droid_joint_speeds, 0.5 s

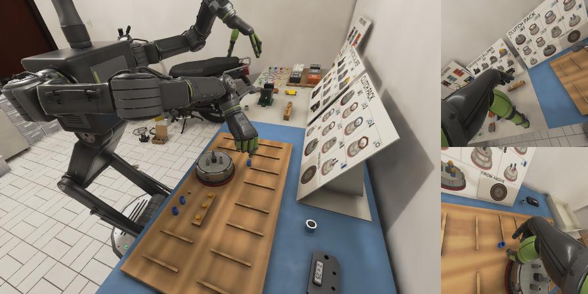R joints 95 6 -107 79 -115 92 -61, 558 -36 84, 0 0 -100, 72 -70 0, 16, tips 15 26 124, 15 68 126, 6 44 74, -10 41 66, -22 39 60. L joints 92 58 -56 105 73 -97 41, 496 293 317, 0 0 -100, -100 0 0, 96, tips 15 12 123, 21 -106 124, 4 -106 125, -13 -107 122, -28 -104 102. Torso joints 374. Base. Camera 624 -566 505, -23 77 -60, 97 24 -7

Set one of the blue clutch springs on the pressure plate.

[-0.04, -0.02, -0.02, -0.05, -0.02, -0.03, 0.00, 0.84, 0.000, 0.000, 0.000, 0.000, 0.000, 0.000, 0.000, 0.000, 0.000, 0.000, 0.000, 0.000, 0.000, 0.000, 0.000, 0.00, 0.00, 0.00, 0.00, 0.00, 0.00, 0.00, 0.00, 0.000, 0.000, 0.000, 0.000, 0.000, 0.000, 0.000, 0.000, 0.000, 0.000, 0.000, 0.000, 0.000, 0.000, 0.000, 0.000, 0.000, 0.000, 0.000]
